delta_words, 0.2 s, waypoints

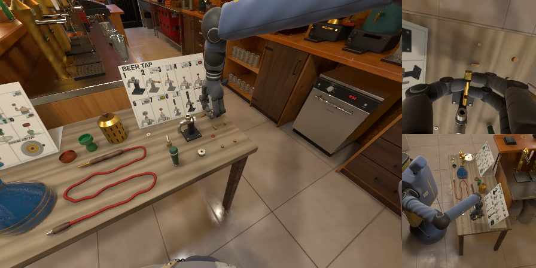R 43 450 581, -2 100 -2, 56 0 -83, 4, tips 0 -17 158, 15 12 160, -15 8 159. Head 2 45. Camera 538, 0 71 71, 100 0 0

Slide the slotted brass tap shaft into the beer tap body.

R left 1 down 1 tipaway 0 close 4t500512493i500489495m500490495
